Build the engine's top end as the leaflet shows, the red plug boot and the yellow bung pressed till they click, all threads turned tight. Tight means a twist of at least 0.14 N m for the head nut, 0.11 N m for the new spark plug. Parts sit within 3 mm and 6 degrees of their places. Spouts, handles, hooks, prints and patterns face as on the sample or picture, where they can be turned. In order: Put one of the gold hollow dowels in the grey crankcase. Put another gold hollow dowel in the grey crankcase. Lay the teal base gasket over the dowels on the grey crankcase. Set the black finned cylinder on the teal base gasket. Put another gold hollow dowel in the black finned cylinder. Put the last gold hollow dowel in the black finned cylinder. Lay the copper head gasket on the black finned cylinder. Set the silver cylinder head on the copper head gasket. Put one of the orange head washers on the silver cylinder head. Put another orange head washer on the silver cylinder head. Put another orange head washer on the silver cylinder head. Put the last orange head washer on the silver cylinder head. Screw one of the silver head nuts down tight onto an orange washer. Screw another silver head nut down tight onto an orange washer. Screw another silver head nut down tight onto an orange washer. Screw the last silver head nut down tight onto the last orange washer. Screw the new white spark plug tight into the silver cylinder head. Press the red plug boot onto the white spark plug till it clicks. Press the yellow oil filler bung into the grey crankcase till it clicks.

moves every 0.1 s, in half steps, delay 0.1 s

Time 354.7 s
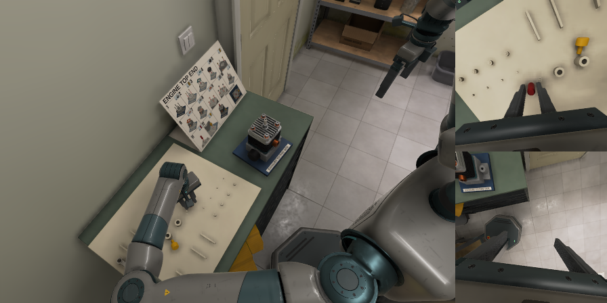C559 R631669411500600500579500562128e598554349 L447743335500600500423500437018e442660252

hold
L503494499
L504482500
L507466503
L523444517
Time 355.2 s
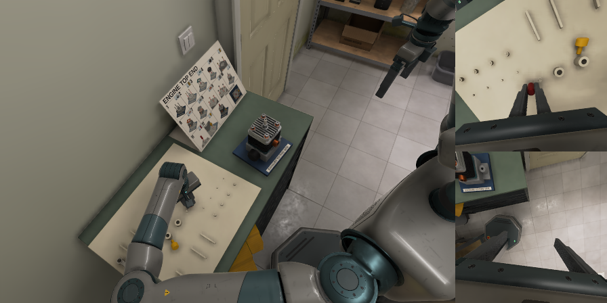C559 R631669411500600500579500562128e598554349 L447742335500600500423500437018e442660251

L543428535
L566420552
L579420564
L585426569
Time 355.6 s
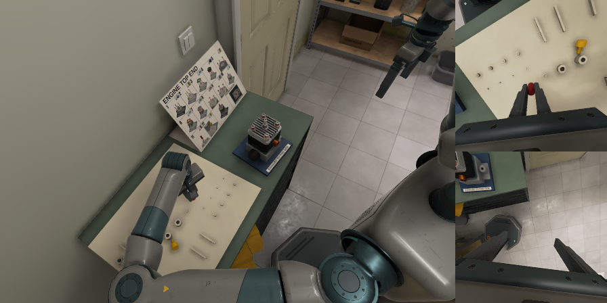C559 R631669411500600500579500562128e598554349 L452731340500600500423500437018e442657256

L588430573e506470593
L590432572e510464599
L590434572
L592436573
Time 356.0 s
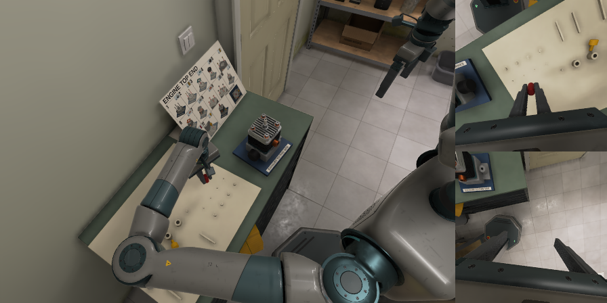C559 R631669411500600500579500562128e598553349 L467719353500600500423500437018e442651272

L591434574
L590436574
L590434574
L590434572
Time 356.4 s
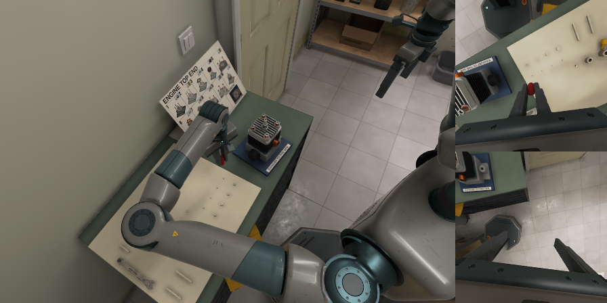C559 R631669411500600500579500562128e598554349 L483708365500600500423500437018e446645289

L592434573
L590436572
L590436572e559456597
L589436571e563454592
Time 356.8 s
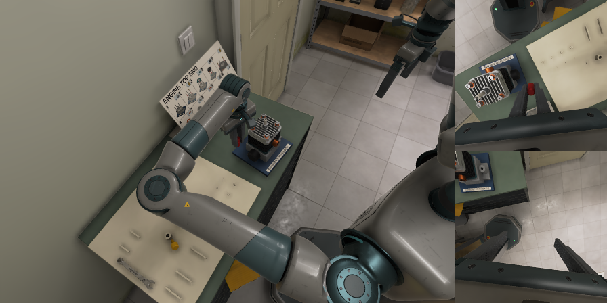C559 R631669411500600500579500562128e598554349 L498697378500600499423500437018e455639307

L587438570
L584446567
L578454562
L566470552
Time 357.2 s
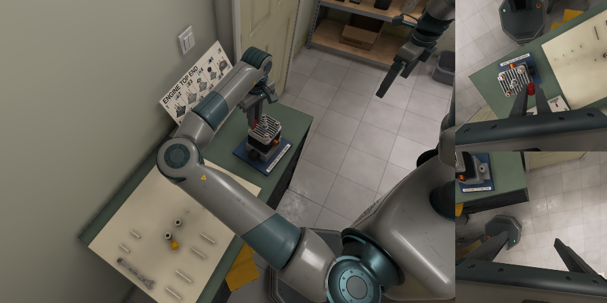C559 R631670411500600500579500562128e598553349 L513686391500600499423499437018e466631322

L550488540
L529510522
L514524508
L503522499
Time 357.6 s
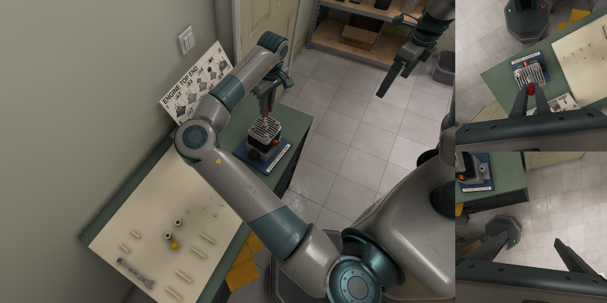C559 R631670411500600500579500562128e598553349 L523683399500600499423499437018e474629331

hold
hold
hold
hold
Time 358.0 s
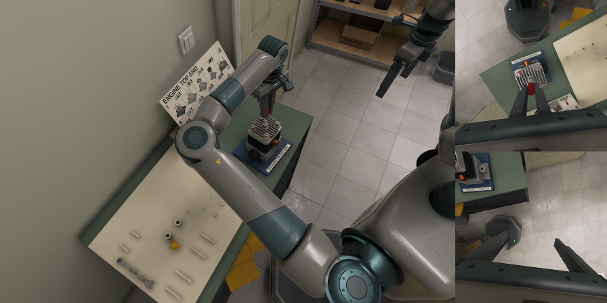C559 R631670411500600500579500562128e598553349 L523686399500600500423500437018e474631332

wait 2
L500498496
hold
L500498496
hold
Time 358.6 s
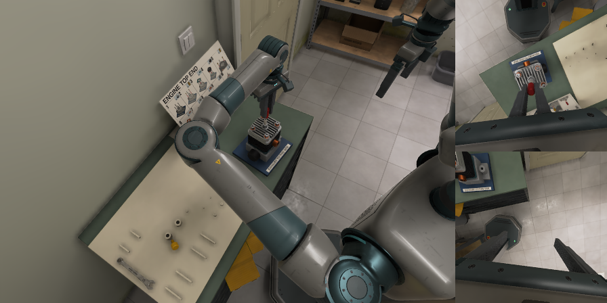C559 R631670411500600500579500562128e598553349 L523686399500600500423500437018e474631331

hold
L501504498
L501510498
L502514496
L502514496
L502514496
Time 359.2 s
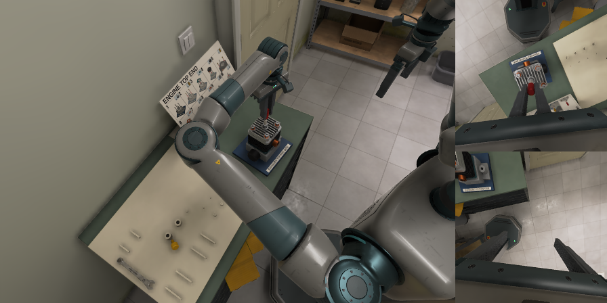C559 R631670411500600500579500562128e598553349 L523688399500600500423500437018e474632331

L499512497
hold
L499502497
hold
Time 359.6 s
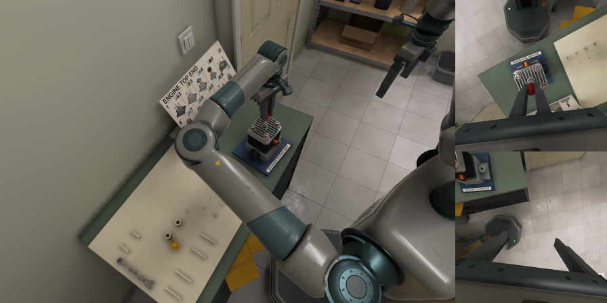C559 R631670411500600500579500562128e598553349 L523690399500600500423500437018e473633331

hold
L501506498
L501516498
L501524498
L501526498
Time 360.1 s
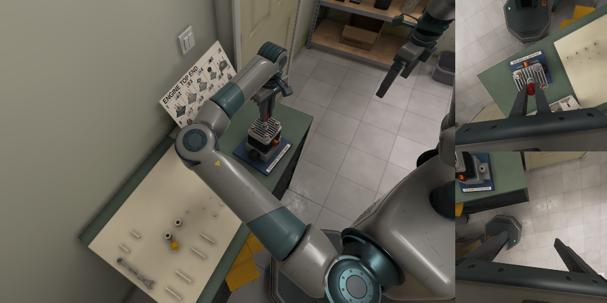C559 R631670411500600500579500562128e598553349 L523691399500600500423500437018e473634331

L502526496
L502522496
L501520498
L501528498
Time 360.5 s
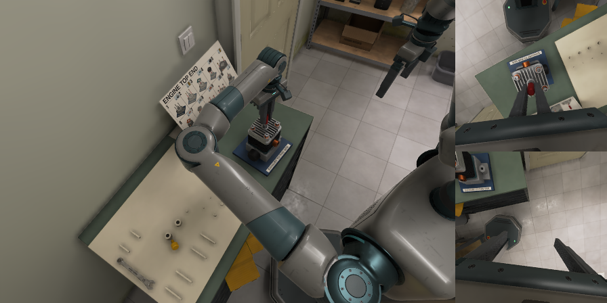C559 R631669411500600500579500562128e598553349 L523695399500600500423500437018e473636331

L501534498
L501540498
hold
hold
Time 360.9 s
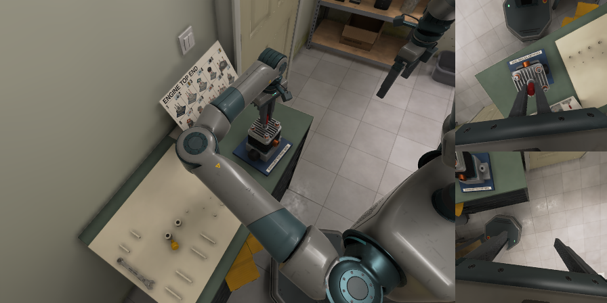C559 R631670411500600500579500562128e598554350 L523697399500600501423500437019e473638332

L502518496
L502510496
L502504496
L502500496
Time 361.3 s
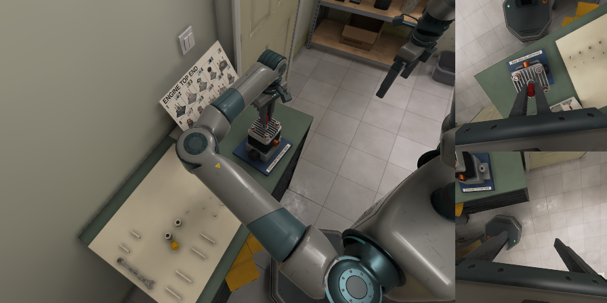C559 R631670411500600500579500562128e598554350 L523697399500600500423500437018e473638332

L502498496
hold
hold
L502496496
hold
L502494496
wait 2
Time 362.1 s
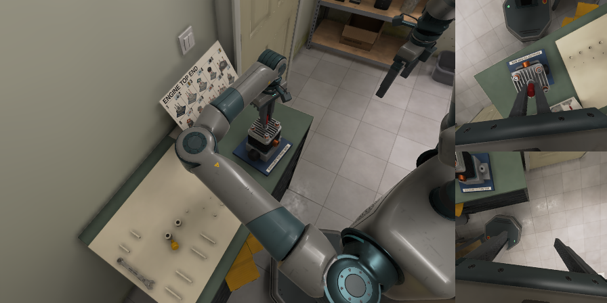C559 R631670411500600500579500562128e598553349 L523697399500600500423500437018e473637331

L501494498500500500512
hold
hold
hold
hold
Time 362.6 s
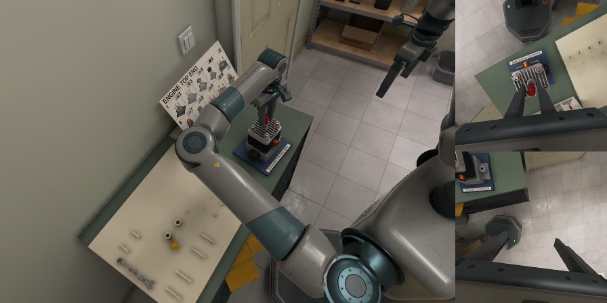C559 R631669411500600500579500562128e598553349 L523696399500600500423500437030e473637332

hold
hold
L502482496500500500508
L502464496
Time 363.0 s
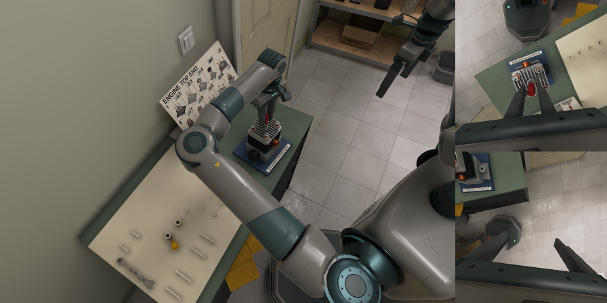C559 R631670411500600500579500562128e598553349 L523696399500600500423500437031e473637332

L502442496
L501430498
L500428496
L494436493502496501500
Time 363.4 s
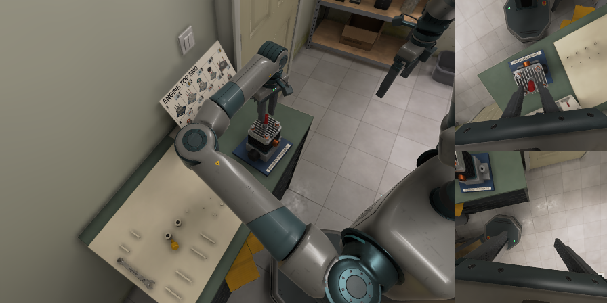C559 R631670411500600500579500562128e598553349 L524688399500600500423500437038e474633331

L481460478504482502500e485470476
L464484464505468502500
L451504454507458503500
L446516449509456504500
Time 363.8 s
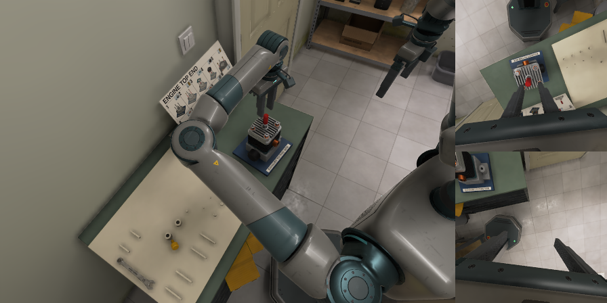C559 R631670411500600500579500562128e598553349 L521680397499600502428500430038e472627328

L446524449509454504500
L447528447509454504500
L449530448510454502500
L447530447510454502500
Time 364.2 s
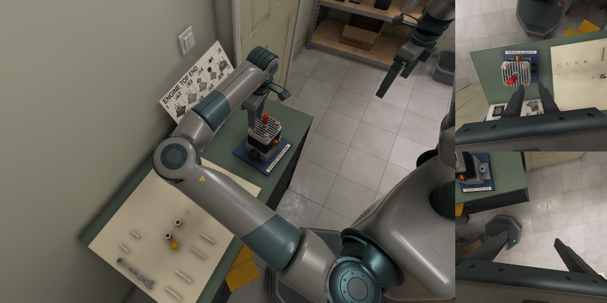C559 R631669411500600500579500562128e598553349 L511684388495600507450504413038e463628317

L447530447511454500500
L446530449511454500500
L446530449511454500500
L446530449511454500500
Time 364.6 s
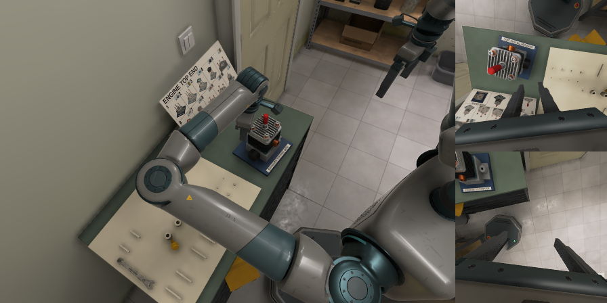C559 R631669411500600500579500562128e598553349 L500690378492599512480510403038e453632302

L449530448513454499500
L448528450513454499500
L449528448513454499500e473520429
L448528450514454498500e475522425
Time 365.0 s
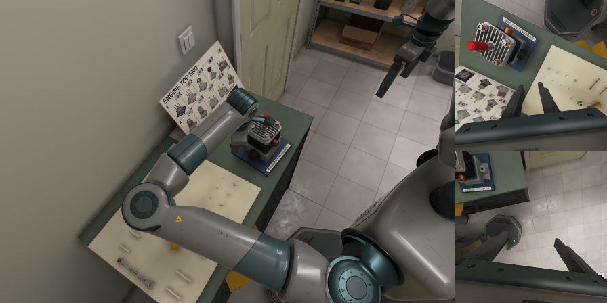C559 R631669411500600500579500562128e598553349 L492695371488598517504517402038e448636292

L451528449514456498500e477522424
L449528448515456496500
L451528449515456496500
L451526447515456496500
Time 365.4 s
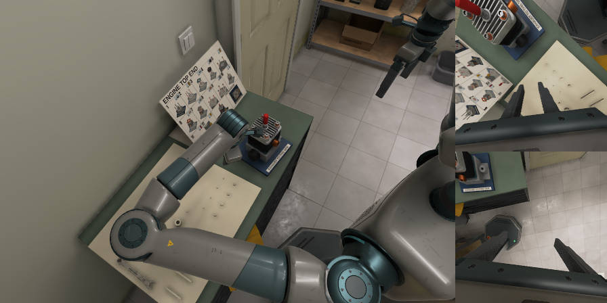C559 R631669411500600500579500562128e598553349 L482701362484596521531525408038e444639278

L451526447515456496500
L451526447518456495500
L453524448518456495500
L456524447518456495500
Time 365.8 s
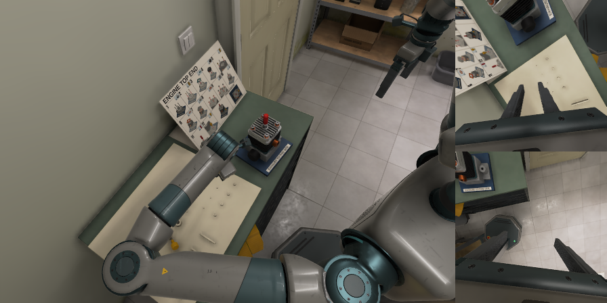C559 R631669411500600500579500562128e598554349 L472706352481594527558533425038e441646259

L456524447519456493500
L456524447520458494500
L457522445521458492500e511520404
L457520445521458492500e514516405
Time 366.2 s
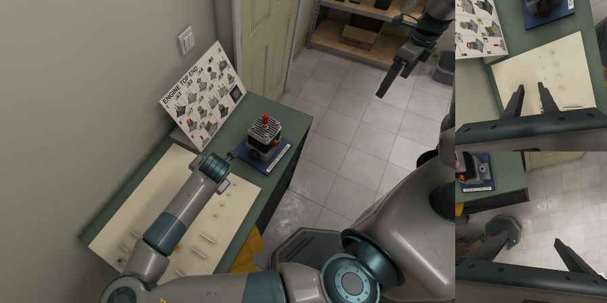C559 R631669411500600500579500562128e598554349 L465710344477592531574537445038e442650247

L459520444521458492500e517512404
L460520442521458492500
L462518443522460490500
L462518443522460490500
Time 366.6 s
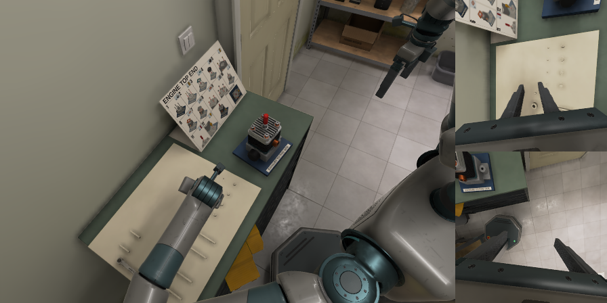C559 R631669411500600500579500562128e598553350 L456715333472588538589539474038e446653226

L465516442524462491500
L466516440525462489500
L468514439526462490500
L468512439527462488500
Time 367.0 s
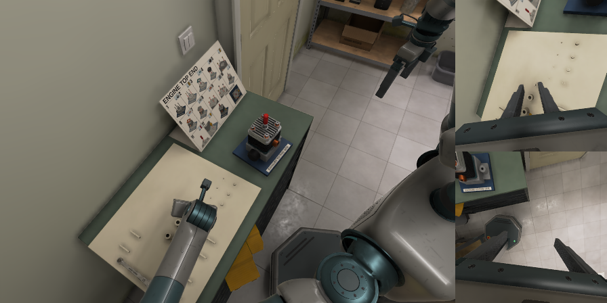C559 R631669411500600500579500562128e598553350 L450718324469585542594535498038e450653213

L471512438527462488500
L471512438525462487500
L471514438526464486500
L470516440528464486500
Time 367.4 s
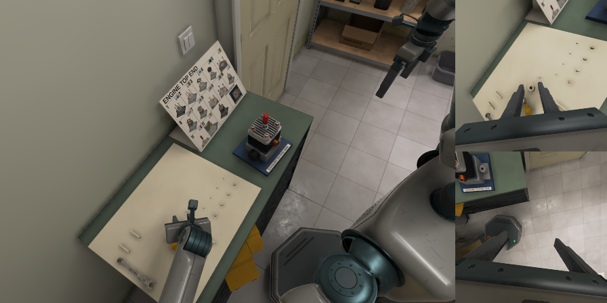C559 R631669411500600500579500562128e598553350 L444721312464580549593525528038e461650194

L471520438528466486500
L471526438528466486500e550486439
L472534441528468486500e545494450
L475544449525472487500
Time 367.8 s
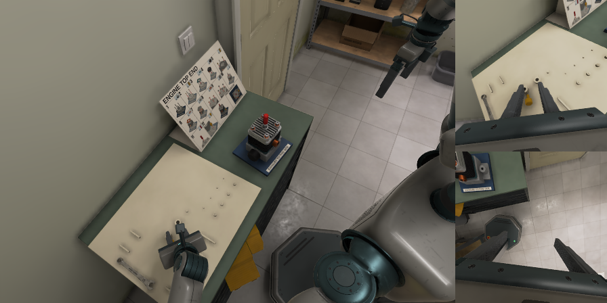C559 R631669411500600500579500562128e598554350 L439724302461575553587512548038e468648186

L486546467518482490500
L495544482
L502530496
hold
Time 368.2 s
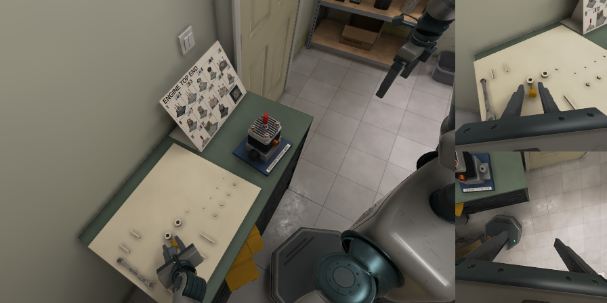C559 R631669411500600500579500562128e598554349 L435732296458571557581500559038e472648181

hold
hold
hold
hold
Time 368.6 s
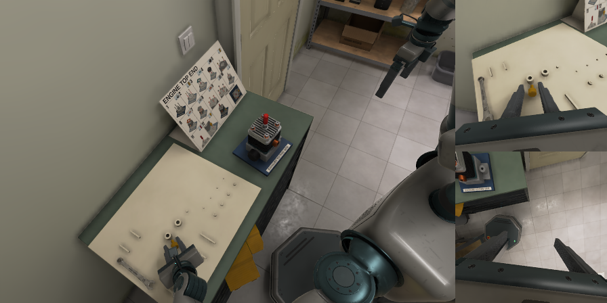C559 R631669411500600500579500562128e598554349 L435734296458571557581500559038e471648182

hold
L504496502
hold
hold
hold
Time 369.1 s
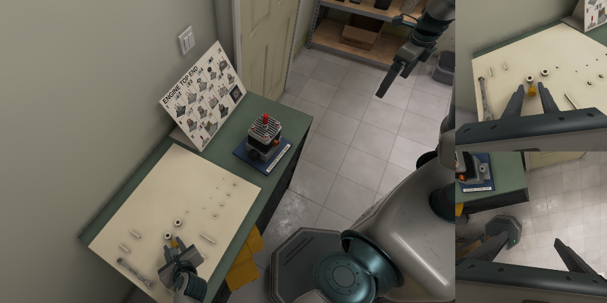C559 R631669411500600500579500562128e598554349 L435734296458571557581500559038e471648182

L502508496500502500500
L502520496
L504534495500502500500
Re498500499 L505538498e491518509
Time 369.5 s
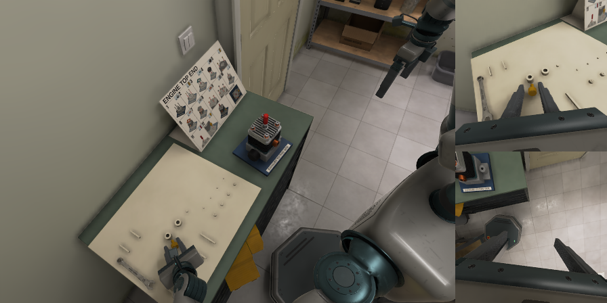C559 R631669411500600500579500562128e598554349 L435737295459571557581500559038e471649183

Re498498499 L503532499e496524505
L502522501e501526503
L502512501
hold
